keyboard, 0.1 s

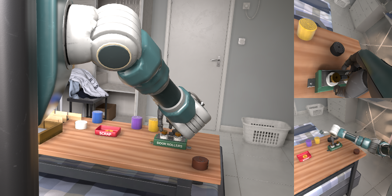R 103 353 1131, 1 100 1, 71 -1 71, 27, tips 15 18 125, 15 76 125, 6 43 74, -10 40 65, -21 40 57. Camera 432, 1 20 98, 100 -6 0

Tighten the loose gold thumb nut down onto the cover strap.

> r21 s3 i2 q2 l1
